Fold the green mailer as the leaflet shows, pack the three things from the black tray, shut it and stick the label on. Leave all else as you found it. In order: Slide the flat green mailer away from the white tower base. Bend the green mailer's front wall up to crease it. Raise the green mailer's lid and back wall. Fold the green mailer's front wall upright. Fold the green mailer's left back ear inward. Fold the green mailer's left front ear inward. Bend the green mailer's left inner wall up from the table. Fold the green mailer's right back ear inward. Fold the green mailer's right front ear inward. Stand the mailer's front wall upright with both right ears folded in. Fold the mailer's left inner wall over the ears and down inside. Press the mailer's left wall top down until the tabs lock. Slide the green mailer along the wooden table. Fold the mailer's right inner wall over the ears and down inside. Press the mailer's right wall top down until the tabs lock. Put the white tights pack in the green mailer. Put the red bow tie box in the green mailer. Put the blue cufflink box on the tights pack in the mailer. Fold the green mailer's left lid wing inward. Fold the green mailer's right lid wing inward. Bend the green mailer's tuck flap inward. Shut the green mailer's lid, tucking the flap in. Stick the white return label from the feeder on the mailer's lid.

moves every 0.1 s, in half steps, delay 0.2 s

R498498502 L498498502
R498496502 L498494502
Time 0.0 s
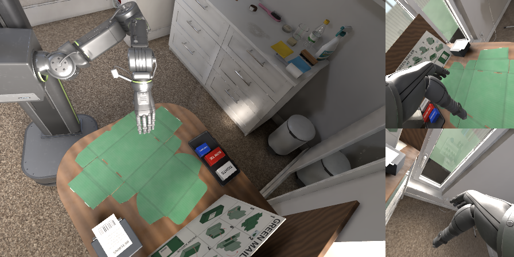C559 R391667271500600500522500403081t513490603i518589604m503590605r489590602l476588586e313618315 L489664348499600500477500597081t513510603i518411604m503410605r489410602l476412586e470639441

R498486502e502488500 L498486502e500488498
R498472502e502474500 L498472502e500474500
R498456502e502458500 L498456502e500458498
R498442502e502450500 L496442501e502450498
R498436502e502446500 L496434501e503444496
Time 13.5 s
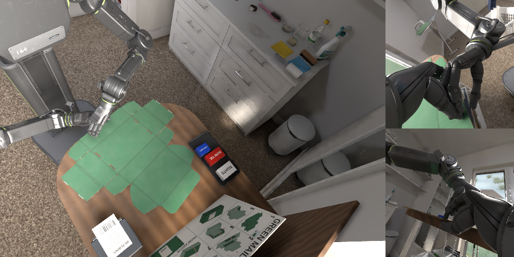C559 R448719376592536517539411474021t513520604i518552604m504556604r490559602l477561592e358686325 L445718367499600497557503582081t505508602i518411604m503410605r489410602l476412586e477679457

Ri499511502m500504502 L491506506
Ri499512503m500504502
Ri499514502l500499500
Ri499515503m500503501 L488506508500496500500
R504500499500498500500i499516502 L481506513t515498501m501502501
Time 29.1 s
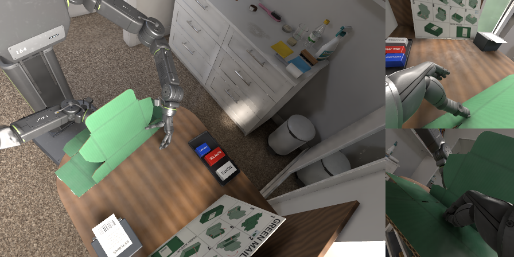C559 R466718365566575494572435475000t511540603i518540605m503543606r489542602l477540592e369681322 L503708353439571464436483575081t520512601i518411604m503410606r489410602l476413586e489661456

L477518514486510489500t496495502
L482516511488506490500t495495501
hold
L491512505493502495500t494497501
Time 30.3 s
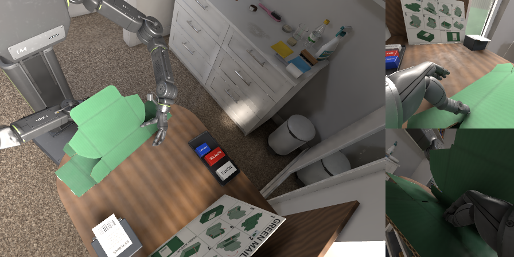C559 R466718365566575494572435475000t511540603i518540605m503543606r489542602l477540592e369681322 L498710356440571462442495582081t521508602i518411604m503410606r489410602l476413586e487664461

Lt495499501
Lt493499500
Lt494499500
Lt493499500
Lt495499501
Lt493499501
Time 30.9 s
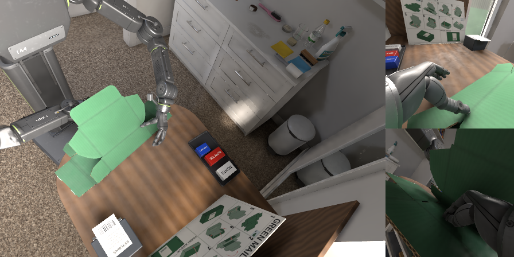C559 R466718365566575494572435475000t511540603i518540605m503543606r489542602l477540592e369681322 L498710356440571462442495582081t521508602i518411604m503410606r489410602l476413586e487664461

Lt495499501
L499508496501498496500t493499500
L508500491506494501500t494499500
L517494485511490506500t493499501e513480474
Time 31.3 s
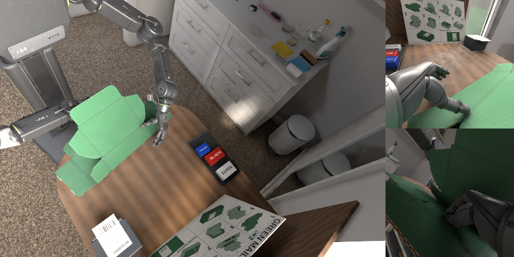C559 R466718365566575494572435475000t511540603i518540605m503543606r489542602l477540592e369681322 L498710356440571463442495581081t522508602i518411604m503410606r489410602l476413586e487664461

L528490481513488508500t495498501
L534486478512486510500t494497501
L540488479514484511500t496496501
L540496479516482513500t494495502
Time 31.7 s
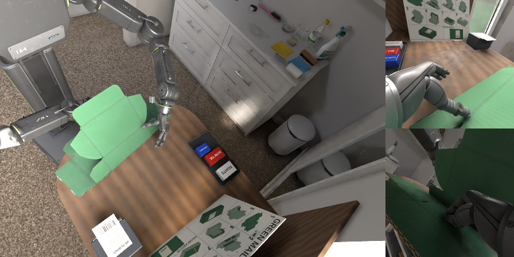C559 R466718365566575494572435475000t511540603i518540605m503543606r489542602l477540592e369681322 L501709353439571464438486578081t520512601i518411604m503410606r489410602l476413586e489661456

L540504481519478518500t496495502
L539508485520476524500t494494502
L537508488519474530500t496494502
L534504490513476533500t494494502
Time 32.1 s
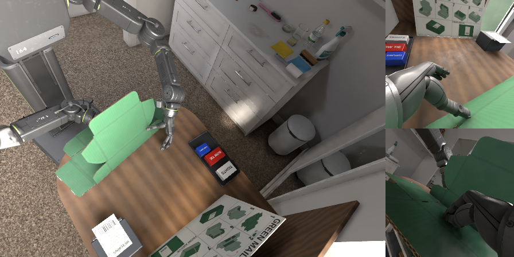C559 R466718365566575494572435475000t511540603i518540605m503543606r489542602l477540592e369681322 L507708350436568465433471568081t520513601i518411604m503410606r489410602l476413586e490659449

L532500491507480528500t497496501
L532494489502484521500t495497501
L532494489t498500501
R500506500t503502500i499496499r500499499l500501500 L534492494500498502500t497503501
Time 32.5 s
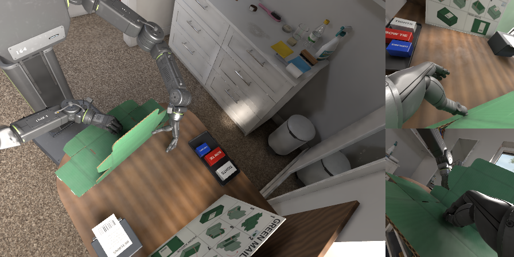C559 R466718365566575494572435475000t511540603i518540605m503543606r489542602l477540592e369681322 L512708349429559461431456558081t516507603i518411604m503410606r489410602l476413586e489658443

R496484499502498500500t502496501i500502501m500502500r500504500l498506501 L543480512498508486500t497503500
R486464500502494498500t502486502i500514502m500510500r500510501l498517501 L551466531499518473500t500503500
R461458501504486490500t502481502i500512500m500513501r500516500l500519500 L557454547498524463500t500501500
R435466503505478485500i499514500m501511499e438472463 L555448554497526459500
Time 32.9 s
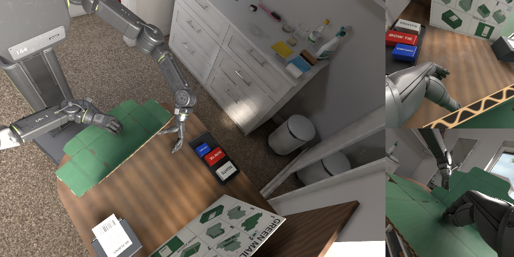C559 R466717365566575496572435475000t511536604i519544606m503546605r489545602l475546593e369680321 L519706349431562462431459560081t512510603i518411604m503410606r489410602l476413586e489656440

R414480501507472481500i499509499m501507499 L551448556497528457500
R409490500508468479500r500504500l501502499 L543452556497530459500t500496501i500504501m500504500r500504500l500503502
R409494500508466479500 L524460557499532461500t500491501i500509501m500509500r500509500l500508504
R409496500505466481500 L498468559498534463500t500487501i500512501m500511500r500512500l500509504e511484565
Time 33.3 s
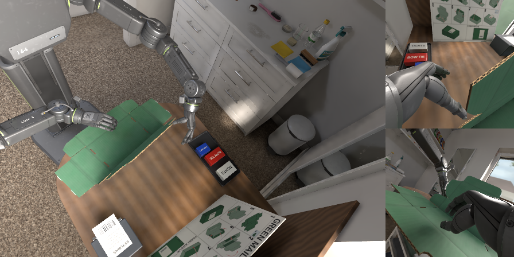C559 R455711366572569507569429482024t513521605i518558605m504558605r489558602l477560592e357676315 L528698358442576471433476571081t513510604i518412605m503411606r490411602l477414587e492652446

R408496502505466481500 L471476560500536465500i500505500m500510500r500505500l500504502e508484579
R410504504505470483500 L451482560500540467500i500504500m500504500r500505500l500502501
R423518511505476485500 L438486562501540470500t500504500i500501500
R438528516504484490500 L434488562501542472500t500497500i499508500m500503499
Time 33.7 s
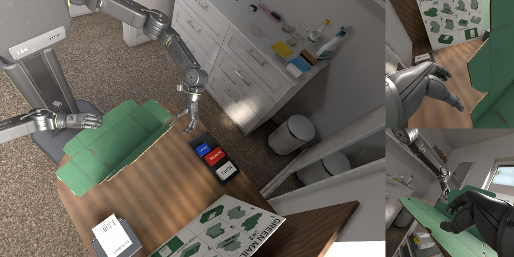C559 R441711367577560522563423492025t513521605i518559605m504558605r489559602l477560592e344671312 L527694368453586481445489583061t513496606i518422606m503423606r490421602l476421590e494649458

R463526514 L432490561501540472500t500502499i500501500m500501500
R480514509 L433490557501542472500t500501499
L432492553501542472500t500502498
L431494545501542474500t499500500i500501500m500501500
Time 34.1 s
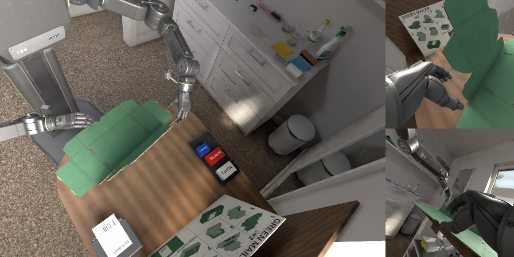C559 R434714369578557528560420495025t513521605i518559605m504558605r489559602l477560592e340671313 L517693377465593490463496593061t513498605i518425606m503424605r490424602l476422591e493648471

L429498532501542474500t500485500i500509500m500505499
L430504518500544476500t500499500i500499500m501500500
L429512500500544478500i500497500m500499500e499498504
L430518482500546480500t500506499
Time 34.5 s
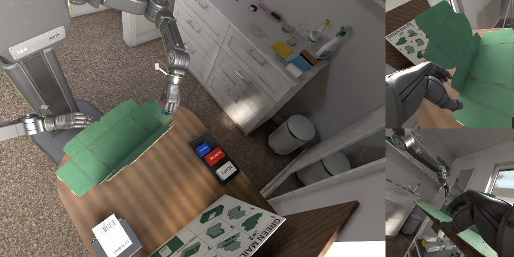C559 R433714369577557528560420495025t513521605i518559605m504558605r489559602l477560592e340671313 L507692384478598497486500599050t513491605i518430606m503427605r490424602l476422591e491647479

L430526459497546481500m500499500
L431532441497548483500
L431536429497548485500
L432538423497548485500
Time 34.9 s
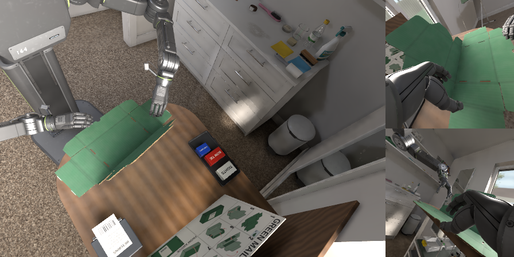C559 R433714369577557528560420495025t513521605i518559605m504558605r489559602l477560592e340671313 L497696379489599500511502599060t513497604i518425606m503425605r490424602l476422591e492648474

L431538421497548485500
L434546423497544485500
L442566435496538487500
L456578450498530489500
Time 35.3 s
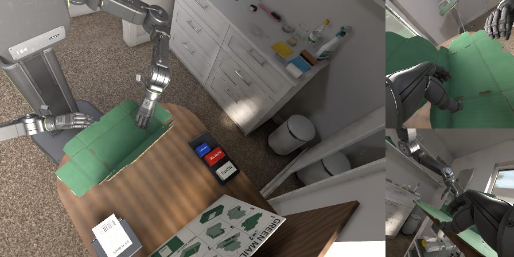C559 R433714369577557528560420495025t513521605i518559605m504558605r489559602l477560592e340671313 L488702368496600500534501594060t513497604i518425606m503424605r490424602l476422591e492652465

L473562471e489526457
hold
hold
hold
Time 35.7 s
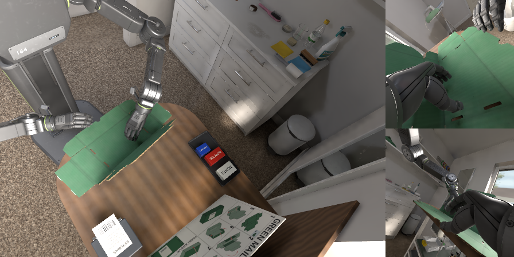C559 R433714369577557528560420495025t513521605i518559605m504558605r489559602l477560592e340671313 L481713360501600500549500587060t513497604i518425606m503424605r490424602l476422591e490659453

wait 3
L500498502
hold
hold
R500514500 L497514504
R503528496 L495530503498500500500
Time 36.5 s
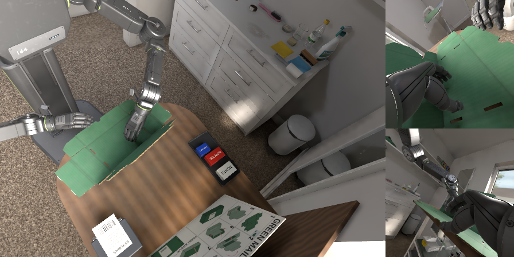C559 R433714369578557528560420495025t513521605i518559605m504558605r489559602l477560592e340671313 L481713360501600499549500587060t513497604i518425606m503424605r490424602l476422591e490659453

R510532492 L495536503
R517526487500498500500 L498532502
R523516484e525500496 L498520502
R526508480e525496494
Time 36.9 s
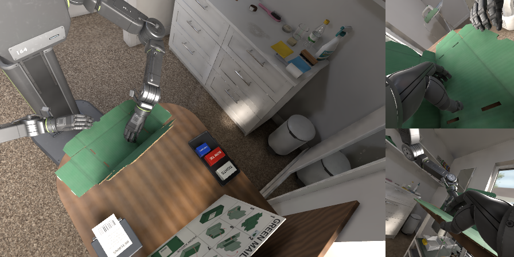C559 R434718368578556528560420495025t513521605i518559605m504558605r489559602l477560592e342672313 L481717360501600499549501587060t513497604i518425606m503424605r490424602l476422591e489661453

R528502477
R528498477500502502500
R524484482498510512500 Lt500499501i500499499
R516470491496518522500 Lm500499500
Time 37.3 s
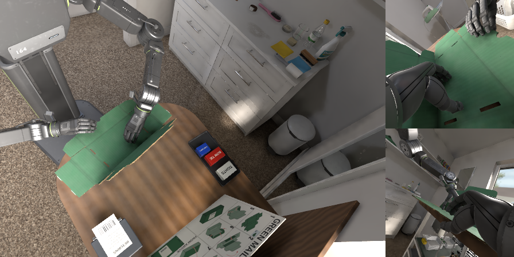C559 R438720365577556529560420496025t513521605i518559605m504558605r489559602l477560592e345672312 L481718360501600498549501587060t513498604i518425606m503425605r490424602l476422591e489661453

R513462496494524532500
R512462500495526538500t499502499
R514464500495526542500t499503499 Lt501498500
R516466499495526542500t499505499e540478483 Li500500501m500498501
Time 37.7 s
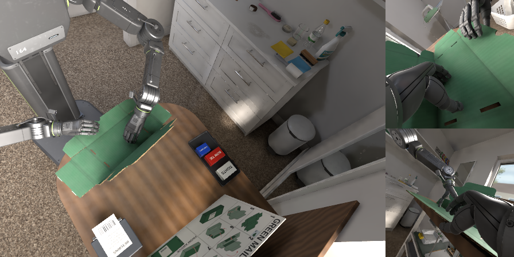C559 R441717362574564522566426491028t514517605i518559605m504558605r489559602l477560592e343671312 L480718360502600499549500587061t512498605i518424605m503425605r490424602l476422591e489661452

R517470497494524544500t499506499
R519474493494524546500t500507499 Lt501497501
R522476492494524546500t500508499
R524478488494524546500t501508499 Lm501498501
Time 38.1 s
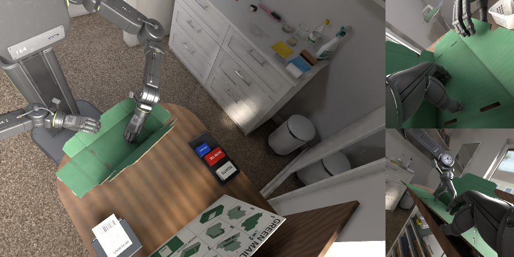C559 R443712361558581510580444481030t511516604i518559605m504558605r489559602l477560592e350667309 L481718360502600498549501587061t512498604i518424605m503425605r490424602l476422591e489661452

R527480486496524546500t501508499 Lt501498500m501499500
R527482484498524548500t502508499 Lt501493500i500503500m500501500
R529486483498522548500t502509499 Lt501486500i500506500m500503500
R532488479498522548500e587470503 Lt501481499i500509500m500505500
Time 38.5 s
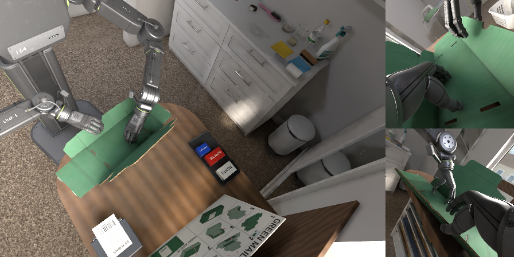C559 R446709359538593502589464470028t511518604i518559605m504558605r489559602l477560592e362664308 L481718360502600499549500587061t512497605i518424606m503425605r490424602l476422591e489661452

R534492478500520547500e584464505 Lt501484499i500507500m500504500
R537494474502518547500t502509499e584452505 Lt501489500m500501500
R542498471506512544500e575442501 Lt502495500i500501500
R549504466511508541500e567436500 Lt502499500m500498500
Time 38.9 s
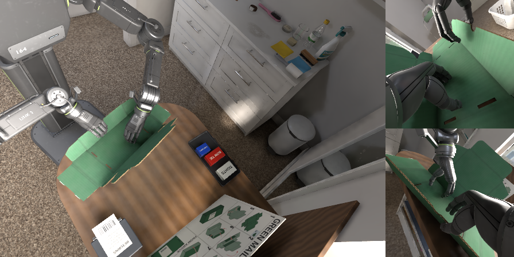C559 R450708356513599499591488460027t512519604i518559605m504558605r489559602l477560592e374659308 L481718360502600499549500587051t511492604i517428605m503428605r490424602l476422591e489661452

R549512462513504533500t502509499e555442501 Lt502500500i500499500m500498500
R547518464512504526500e544458506 Lt502502500i501498500m500498500
R535516472
Lt502503500i501497500
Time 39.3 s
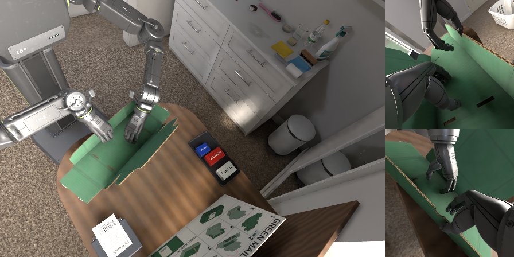C559 R455709351491599505590510457028t513518605i518559605m504558605r489559602l477560592e384650308 L481718360502600498549500587052t511492604i517428605m503427605r490424602l476422591e489661452

Rt500510498 Lm500499500
Rt500510498
Rt499509498 Lt502503501
hold
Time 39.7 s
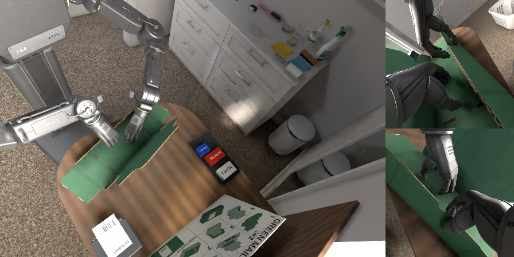C559 R458711349486599508589516457025t514521605i518559605m504558605r489559602l477560592e385649309 L481718360502600498549501587053t511492604i517428605m503426605r490424602l476422591e489661452

Lt502504501
hold
Rt499507499 Lm500499500
hold
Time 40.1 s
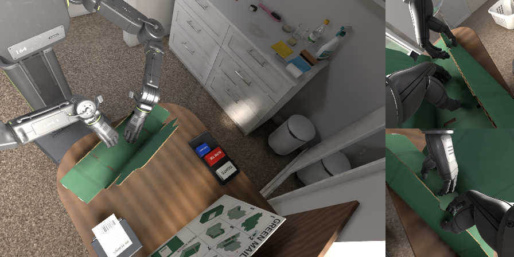C559 R458711349486599508589516457024t514522604i518559605m504558605r489559602l477560592e385649309 L480718360502600499549500587054t510493604i517426605m503425605r490424602l476422591e489661452

R497496495498494498500t499502500i500495500m500496501r500495500l500495500
R487488496495484493500t499500500
R478482496494482489500i500495500m500495500r500495500l500495500
R476486500493486484500i500495500m500494500r500495500l500495500 Li500499500
R477490502493494484500i500495500m500494500r500495500l500495500
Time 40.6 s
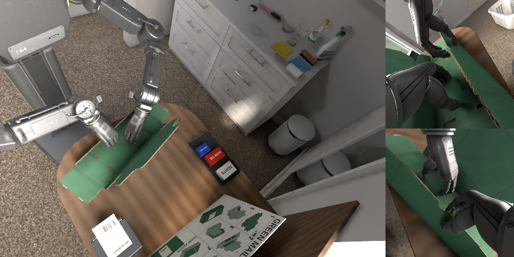C559 R457710349487599506591514461023t515519605i518555605m504555606r489555602l477556592e383648307 L481718360502600499549500587054t510492605i518426605m503425605r490424602l476422591e489661452

R479494506495498485500t498503499i500495500m500495500r500495500l500495500
R481496507495500485500i500494500m500494500r500495500l500495500
R480498509495500485500i500494500m500494500r500495500l500495500
R483500507496500487500i500494500m500494500r500495500l500495500
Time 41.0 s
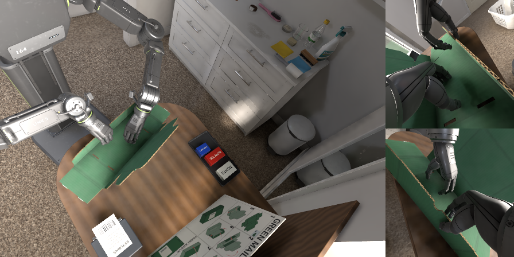C559 R454708349495600502593506465017t514519605i518549606m504548606r489549602l477550592e379649306 L481718360502600499549500587055t510493605i518426605m503425605r490424602l476422591e489661452

R487500504497500493500t499508499i500498499m500499499r500494500l500494500
R494502499500500500500t500518495i499494496m500498497l500496500
Rt502529490i499488493m500496496
R500506498t503532485i499487491m500494496
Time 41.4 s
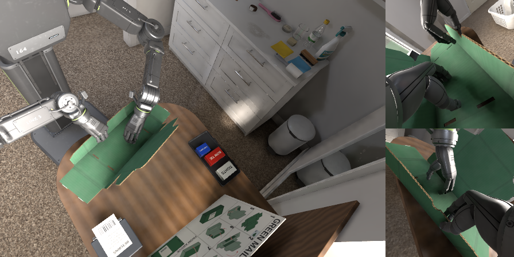C559 R451708350501600500593499465009t514522604i518543606m504543605r489543602l477544592e376650305 L481718360502600499549500587055t510493605i517426605m503425605r490424602l476422591e489661452

R500514500t502526487i499487492
R500518500t502526487i498482491m500494498r500497500l500497500 L501492506t502505500i500497500m500499500r500499500l500499500
Ri498481491 L504454511t502510500i500492500m500494500r500494500l500496498
R500516500m501494498 L509416516498498502500t502515499i500490500m500488500r500490500l500491496
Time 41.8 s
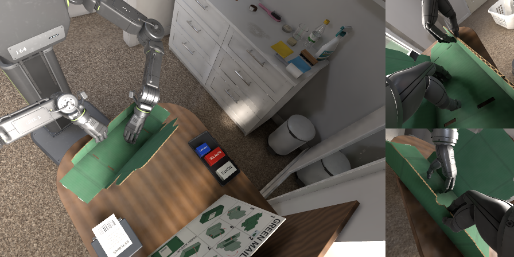C559 R451709350500600500593500464000t515532602i517542604m503540602r489541602l477542592e376651305 L480718360502600499549500587055t510493605i517426605m503425605r490424602l476422591e489660452

Rt502527486i499484492 L515386519498494502500t501513498i500491499m500487500r500488500
L521390528498486502500i500494499l500492496
L533408540495474503500i500495499
L544432550493464503500e508462570
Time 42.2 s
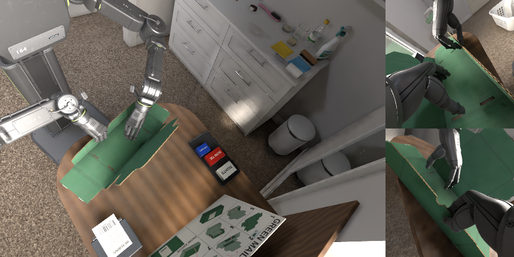C559 R451709350501600500593500464000t515531602i517541605m503539603r489538602l477540592e376651305 L482705363502600498547501588081t512508604i517415605m503412605r489412602l477415587e492655457

L549452555493458505500t500501500e503468578
Re506502503 L549462555493456505500
L549468555493456505500
L549470555491456505500
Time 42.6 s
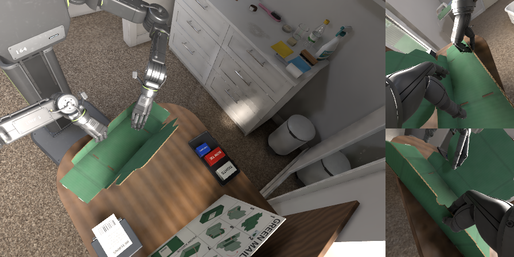C559 R451709350501600500593499465000t514531602i517541605m503539603r489538602l477540592e376651305 L489694370501600495530505595081t512510603i518410604m503410605r489410602l477412586e493649469

L549470555491456505500
L541474546493464503500
L525484529496476501500
hold
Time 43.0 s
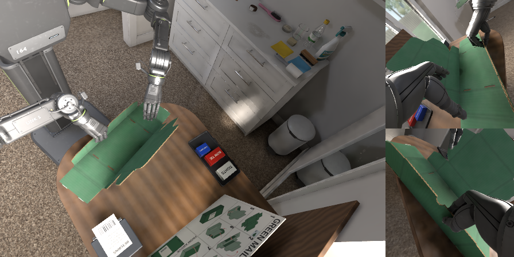C559 R451709350501600500594500465000t514531602i517541605m503539603r489538602l477540592e376650305 L497689379500600490505510599081t512511603i518411604m503410605r489410602l477412586e491646480

L503498505500496500500
hold
L500500500
hold
